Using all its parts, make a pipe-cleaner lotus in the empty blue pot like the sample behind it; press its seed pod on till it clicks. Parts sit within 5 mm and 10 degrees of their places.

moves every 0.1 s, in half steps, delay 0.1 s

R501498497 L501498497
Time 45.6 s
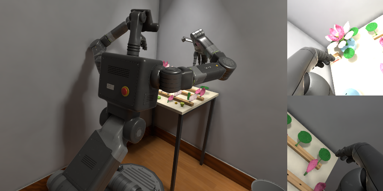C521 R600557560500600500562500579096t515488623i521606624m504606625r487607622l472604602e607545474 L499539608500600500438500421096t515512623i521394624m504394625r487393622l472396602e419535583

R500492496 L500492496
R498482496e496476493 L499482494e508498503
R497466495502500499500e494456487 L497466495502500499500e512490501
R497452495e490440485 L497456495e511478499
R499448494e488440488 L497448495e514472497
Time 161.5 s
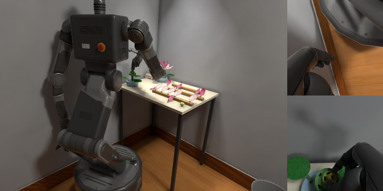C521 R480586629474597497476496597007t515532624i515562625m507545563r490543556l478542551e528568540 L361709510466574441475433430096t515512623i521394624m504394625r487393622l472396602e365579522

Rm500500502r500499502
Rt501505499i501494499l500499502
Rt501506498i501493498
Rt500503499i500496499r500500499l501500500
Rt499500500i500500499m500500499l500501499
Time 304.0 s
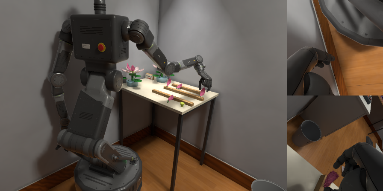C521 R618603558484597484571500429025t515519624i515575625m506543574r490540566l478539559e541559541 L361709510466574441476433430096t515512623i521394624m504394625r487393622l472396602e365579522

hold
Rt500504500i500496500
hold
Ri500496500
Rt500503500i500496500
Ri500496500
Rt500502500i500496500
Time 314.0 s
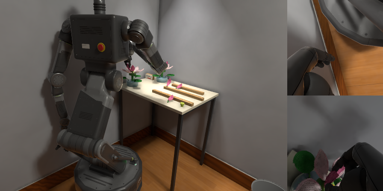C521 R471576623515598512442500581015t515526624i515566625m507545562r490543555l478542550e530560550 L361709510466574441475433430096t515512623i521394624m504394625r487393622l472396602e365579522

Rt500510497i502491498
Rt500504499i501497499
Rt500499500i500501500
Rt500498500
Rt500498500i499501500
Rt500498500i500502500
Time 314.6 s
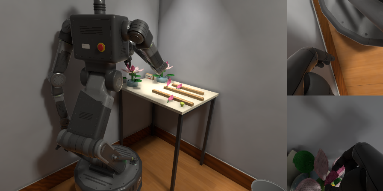C521 R471576623515598512442500581017t515524624i515568625m507545562r490543555l478542550e531560550 L361709510466574441475433430096t515512623i521394624m504394625r487393622l472396602e365579522

Rt500498500i500503500
hold
R500496500i500502500m500499505r500499502l500499501
R499480498m500499506r500498506l501498505
R498464497i500501500r500498505l501497505
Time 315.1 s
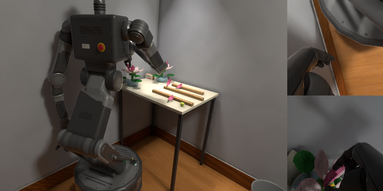C521 R471576623516598512442500581021t515522624i515571625m507544565r490543556l478542551e531560550 L361709510466574441475433430096t515512623i521394624m504394625r487393622l472396602e365579522

R510454497m500500506r500498507l501498506
R528458497m500500506l500500503
R558466494m500500502r500499504l500500503
R580476490500500500500m500500502
R600488490502500499500m500500502r500500502
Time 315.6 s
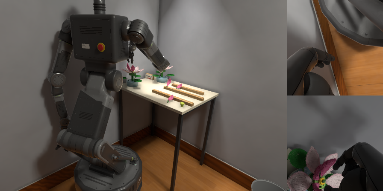C521 R478566621516598512442500581021t515522624i515572625m507544572r490540565l478539558e534556551 L361709510466574441475433430096t515512623i521394624m504394625r487393622l472396602e365579522

R607496489502498499500m500500502l501500501
R612506489
R609510488500498497500
R607514489
R608518491500498497500
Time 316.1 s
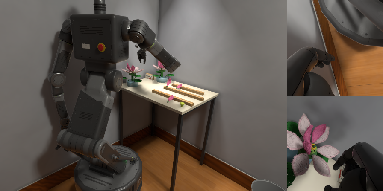C521 R505566618517598513440499580021t515522624i515572625m507544574r490540566l479539559e550553538 L361709510466574441476433430096t515512623i521394624m504394625r487393622l472396602e365579522

R608520491
R607522492502498499500
R607524492502498499500
R604528492500498497500
R604532495502498496500
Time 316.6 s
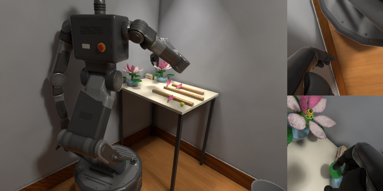C521 R532572615518597515439499579021t515522624i515572625m507544574r490540566l479539559e560549522 L361709510466574441476433430096t515512623i521394624m504394625r487393622l472396602e365579522

R602534496
R604536495500498497500
R601538494500498497500
R599542495
R598548497503498498500
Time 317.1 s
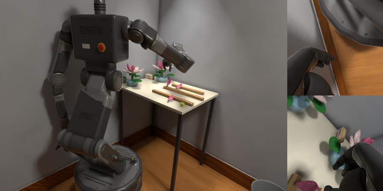C521 R558581613520597516438500578021t515522624i515572625m507544574r490540566l479539559e564546513 L361709510466574441476433430096t515512623i521394624m504394625r487393622l472396602e365579522

R594552499
R588560501
R576562505500500497500
R560562507
R538550511
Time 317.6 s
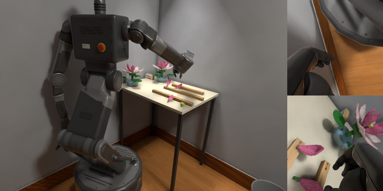C521 R580596613520596518437499578021t515522624i515572625m507544574r490540566l479539559e563547515 L361709510466574441476433430096t515512623i521394624m504394625r487393622l472396602e365579522

R522540509
R508524507
hold
hold
hold
hold
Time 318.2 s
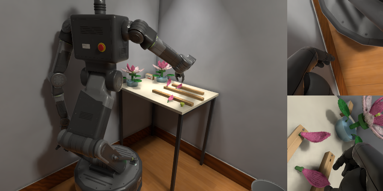C521 R584603614521596518437499578021t515522624i515572625m507544574r490540566l479539559e561549519 L361709510466574441476433430096t515512623i521394624m504394625r487393622l472396602e365579522

hold
hold
R497498502500498500500
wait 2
R500500503
hold
R502506503
R505518506500502500500
R507532510
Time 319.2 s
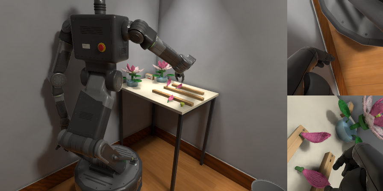C521 R584603614521596518436499577021t515522624i515572625m507544574r490540566l479539559e561549519 L361709510466574441476433430096t515512623i521394624m504394625r487393622l472396602e365579522

R508542511
R510542510
R510534510
R506522508
R501510504
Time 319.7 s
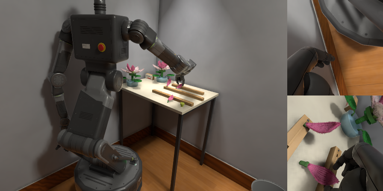C521 R586612616521596518437499578021t515522624i515572625m507544574r490540566l479539559e558551525 L361709510466574441476433430096t515512623i521394624m504394625r487393622l472396602e365579522

hold
hold
R501502502498500501500
Rt501500501
hold
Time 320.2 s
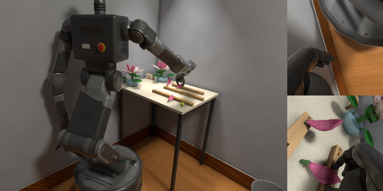C521 R587613616521596518437499578021t515522624i515572625m507544574r490540566l479539559e557551526 L361709510466574441476433430096t515512623i521394624m504394625r487393622l472396602e365579522

Rt500501500i500498500
Rt500505500i500496500
Ri500496500
Ri500496500
Rt500505500i500496500
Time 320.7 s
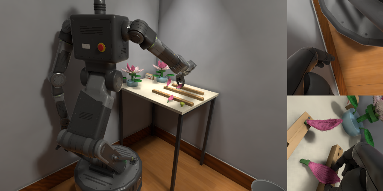C521 R587613616521596517437500578017t514524625i515569625m507544574r490540566l479539559e557551527 L361709510466574441476433430096t515512623i521394624m504394625r487393622l472396602e365579522

Rt501506500i500496500
Rt501502500i500499500
Rt501507498i501495498r500500499
Rt502513497i502489497m500500497r500500497l500500498
Rt502516495i502486496
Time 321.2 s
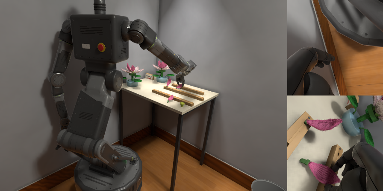C521 R587613616521596517437500578015t514525625i515566625m507544574r490540566l479539559e557551527 L361709510466574441476433430096t515512623i521394624m504394625r487393622l472396602e365579522

R497500502t502515496m500500497r500500497l501500497
R497484502t502515496m500500497r500500497
R494460502502500499500m500500497r500500497l501501498
R484434505504502495500t501509498i501492498m500500497r500500497l500500498
R466424508505502494500t501505499i501496499m500500497r500500497l500500498
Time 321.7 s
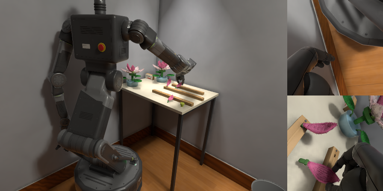C521 R586608616522596518437500578012t515528624i515565625m507544569r490540561l479540555e558551525 L361709510466574441476433430096t515512623i521394624m504394625r487393622l472396602e365579522

R446418511508502491500m500500497l500500498
R431420515510502487500r500501498
R416426515512502486500i500494499l500501499
R410434517514502485500
R409442519512502483500t501506499i501493499r499501499
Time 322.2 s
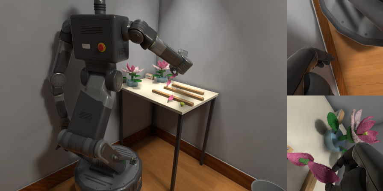C521 R571589619532591525439499579013t515527624i515566625m507544565r490541558l479540553e562549515 L361709510466574441476433430096t515512623i521394624m504394625r487393622l472396602e365579522

R404446519512502483500i501494499r499502499
R400450520514502482500t500506499i501493499
R398454521514502482500r500501500
R397458520514502482500t500507499i501493498
R398460521513502480500
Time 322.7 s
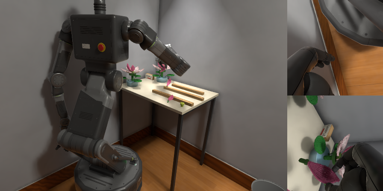C521 R547575624546582535440500580013t515527624i515566626m507544565r490542558l479541553e559553516 L361709510466574441476433430096t515512623i521394624m504394625r487393622l472396602e365579522

R396466521514504479500
R397468523514504479500t501508498i501493498
R394470522514502482500
R394472522511502482500
R393478521511502482500
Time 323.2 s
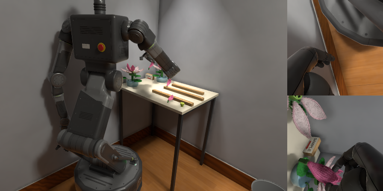C521 R521566629560568543442499582012t515527624i515566625m507544565r490542558l479541553e548561529 L361709510466574441476433430096t515512623i521394624m504394625r487393622l472396602e365579522

R391484522512502483500
R394492522511502484500
R401502522509502486500
R420516517507502490500
R443530511505500494500
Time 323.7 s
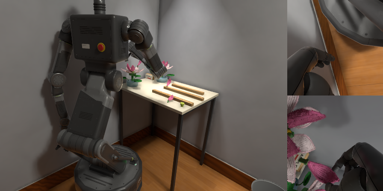C521 R495564635569555547444500583012t515527624i515566625m507544565r490542558l479541553e529566543 L361709510466574441475433430096t515512623i521394624m504394625r487393622l472396602e365579522

R469538506
R490538503
R501526502
hold
hold
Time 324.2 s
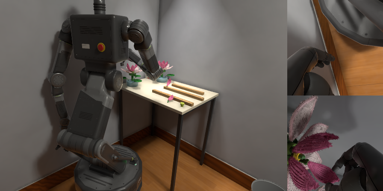C521 R489571636570553548444500583012t515527624i515566625m507544565r490542558l479541553e522569543 L361709510466574441475433430096t515512623i521394624m504394625r487393622l472396602e365579522

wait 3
R504500502
hold
R504500502
hold
hold
R500500497500502497500
R496502495
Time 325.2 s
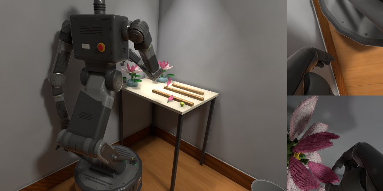C521 R489571636570553548444500583012t515527624i515566625m507544565r490542558l479541553e523569543 L361709510466574441475433430096t515512623i521394624m504394625r487393622l472396602e365579522

R496506495
R500508500
R504508502
R504506502
R503504500
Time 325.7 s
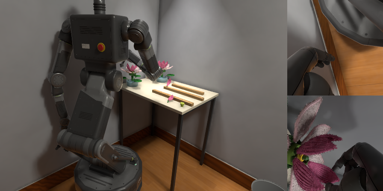C521 R488573635571552547444500583012t515527624i515566625m507544565r490542558l479541553e522570543 L361709510466574441475433430096t515512623i521394624m504394625r487393622l472396602e365579522

R503502500
R503502500t500507499
R503504500
hold
hold
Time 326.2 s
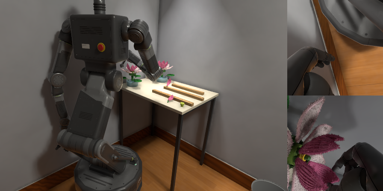C521 R489573635571552547444500583012t515527625i515566625m507544565r490542558l479541553e522570542 L361709510466574441475433430096t515512623i521394624m504394625r487393622l472396602e365579522

hold
hold
hold
hold
hold
R501504502
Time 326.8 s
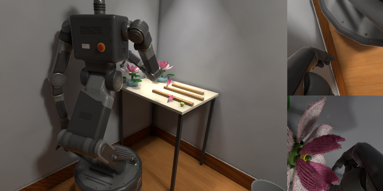C521 R489574635571552547444500583012t515527625i515566625m507544565r490542558l479541553e522570542 L361709510466574441475433430096t515512623i521394624m504394625r487393622l472396602e365579522

R502508503
R502510503498500501500
R504508502498500504500
R504506502
hold
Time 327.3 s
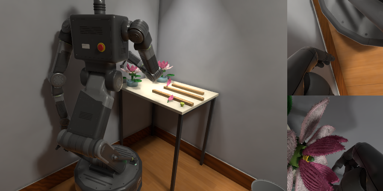C521 R489575635571553547444500583012t515527625i515565625m507544565r490542558l479541553e522570541 L361709510466574441475433430096t515512623i521394624m504394625r487393622l472396602e365579522

hold
hold
hold
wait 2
Ri500494499
Rt500503499i500497499
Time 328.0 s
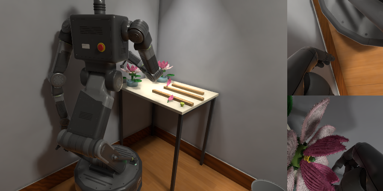C521 R489576635570553547444500583012t515527625i515565625m507544565r490542558l479541553e522570541 L361709510466574441475433430096t515512623i521394624m504394625r487393622l472396602e365579522

Rt500499500i501500500
Ri501501500
Rt500498500i500502500
Rt500498500i500502500
Rt500497500i500503500
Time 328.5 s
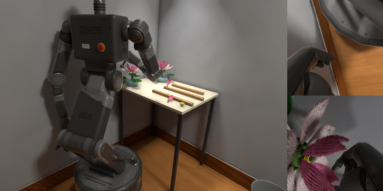C521 R489576635570553547444500583015t514525625i516567625m507544565r490542558l479541553e522570541 L361709510466574441475433430096t515512623i521394624m504394625r487393622l472396602e365579522

Rt501493500i500507500m500500504r500500502l500499502
Rm500500506l500499504
Rm499500506r500497504l500499503
Rm499500505r500498504
Rr500500503l500500502
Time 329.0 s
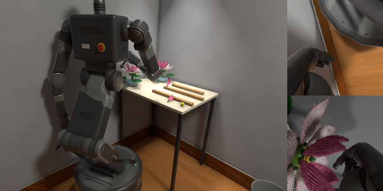C521 R489576635570553547444500583026t515519625i515575625m507544571r490542560l478539556e522570541 L361709510466574441475433430096t515512623i521394624m504394625r487393622l472396602e365579522

Rm500500502r500501503
R494494495r500500502
R483486488t500501499m500500501r500500502l501500502
R485482476498500501500
R500486470495498504500r500500501
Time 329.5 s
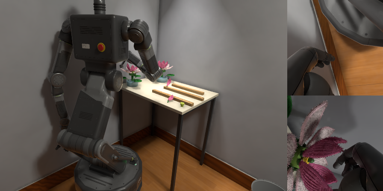C521 R487575634570553547444500583026t515518625i515575625m506544574r490541565l478539558e521571541 L361709510466574441475433430096t515512623i521394624m504394625r487393622l472396602e365579522

R525494456490498510500e534500475
R545500443486496515500
R563506430481496522500
R572512426476494525500
R576514428473494528500
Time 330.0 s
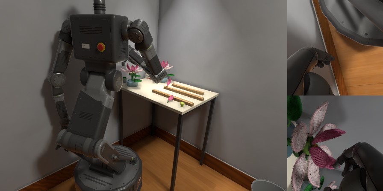C521 R493574621563564544442502581025t515519624i515575625m506544574r490541566l479539559e530571533 L361709510466574441475433430096t515512623i521394624m504394625r487393622l472396602e365579522

R574514439473492528500
R573514447473494528500
R571514451472494526500
R567514447470494527500
R563514437470492527500
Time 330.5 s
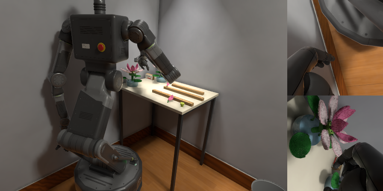C521 R510578605543585530436505577025t515519624i515575625m506544574r490541566l479539559e548565516 L361709510466574441476433430096t515512623i521394624m504394625r487393622l472396602e365579522

R561516431469492526500
R559518433470492523500
R559520435468494524500
R560520440468494524500
R563522445468494524500
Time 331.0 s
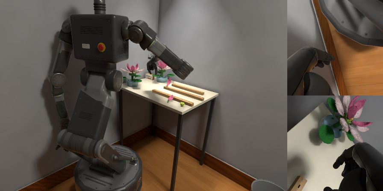C521 R525583587522597509430510570025t515519624i515575625m506544574r490541566l479539559e561552499 L361709510466574441476433430096t515512623i521394624m504394625r487393622l472396602e365579522

R565524446468492524500
R565526443467492522500
R567528442467492522500
R570534440466492521500
R571538439467494520500
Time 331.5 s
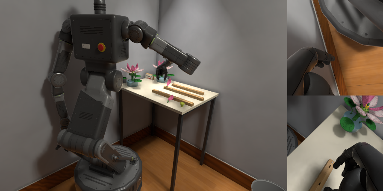C521 R541589571502598482423513562025t515519624i515575625m506544574r490541566l479539559e566543491 L361709510466574441476433430096t515512623i521394624m504394625r487393622l472396602e365579522

R568544441469494516500
R560548450472494513500
R545548463480494510500
R524544479486496505500
R510532490
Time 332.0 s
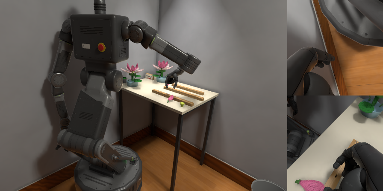C521 R556600556490591460418515555025t515519624i515575625m506544574r490541566l479539559e566543492 L361709510466574441476433430096t515512623i521394624m504394625r487393622l472396602e365579522

R502514499497500500500
hold
hold
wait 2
R497498502
R495498504
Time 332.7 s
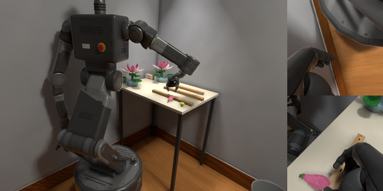C521 R558604554489589457417516554025t515519624i515575625m506544574r490541566l479539559e566545493 L361709510466574441476433430096t515512623i521394624m504394625r487393622l472396602e365579522

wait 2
R500498503
hold
R501502502t500502500i500498500
R502514499498500504500
R502526493495502506500t500507499i500493499m500500498r500500498l500500499
R503538490494502509500t500499500i499500500m501500500r500499500l500500501
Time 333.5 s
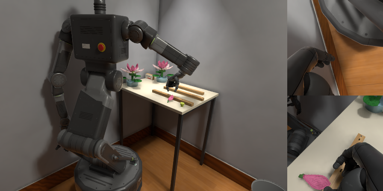C521 R557605554489589456417516554024t515520624i516574625m506544574r490541566l479539559e565545493 L361709510466574441476433430096t515512623i521394624m504394625r487393622l472396602e365579522

R502542486494502509500t500504500i500495500m500500499l500500499
R498536487t500498501i500501501m500500501r500500501l500500501
R496526488t500503500i500496500
R496514495t500499500i500502500m500500501
R499506498t499499500
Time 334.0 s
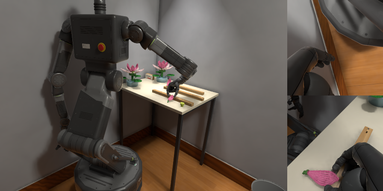C521 R557614551483587454417513555020t516522624i515571625m506543574r490540566l478539559e563549494 L361709510466574441476433430096t515512623i521394624m504394625r487393622l472396602e365579522

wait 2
Rt498499501
R498510497
R498514497t498498501
hold
Rt497498501
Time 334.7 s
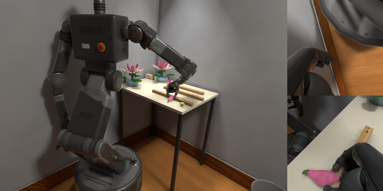C521 R557614551484587454417514555021t517522624i515572625m506543574r490540566l478539560e563549494 L361709510466574441476433430096t515512623i521394624m504394625r487393622l472396602e365579522

Rt496499501
hold
Rt495499500
Rt497505500i499496500
Rt498506499
Ri500495500
Rt498506500i500495500
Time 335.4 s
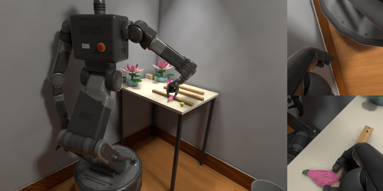C521 R557614551484587453417514554019t517523625i515570625m506543574r490540566l478539560e563549495 L361709510466574441475433430096t515512623i521394624m504394625r487393622l472396602e365579522

Rt498505500i500495500
Ri500495500
Rt498506499i501495500
Rt498507499i501495500
Ri501495500
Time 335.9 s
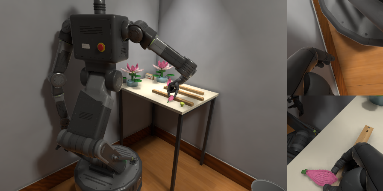C521 R558614551484587453417514554015t517524625i515563626m506543574r490540566l478539560e563549495 L361709510466574441476433430096t515512623i521394624m504394625r487393622l472396602e365579522

Ri500495500
Ri500495500
Ri500495500
Rt498504500i501494500
Rt498503500
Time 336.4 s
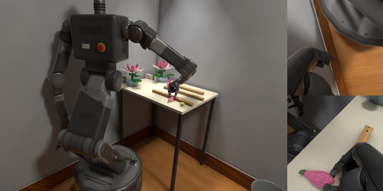C521 R558614551484587453417514554010t517524625i516556626m506543574r490540566l478539560e563549495 L361709510466574441476433430096t515512623i521394624m504394625r487393622l472396602e365579522

Rt498509498i501495498l501500499
Rt499515497i502490496m500500497r500500497l501500498
Rt499521495i502487494l501500497
Rm500500497r500500497
Rt499515496i501496498m500500497r500500497l500500498
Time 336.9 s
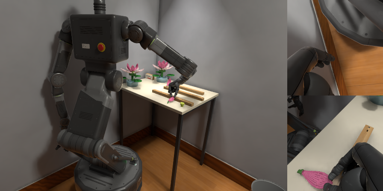C521 R558614551485587453417515554001t518528624i518544622m506543572r490540564l479539558e563549494 L361709510466574441476433430096t515512623i521394624m504394625r487393622l472396602e365579522

Rt499510497i501495498m500500497r500500497l500500498
Rt498499501i499506503m500500504r500500504l500500503
Rt498502501
Rt498503501
Rt498505500l500500501
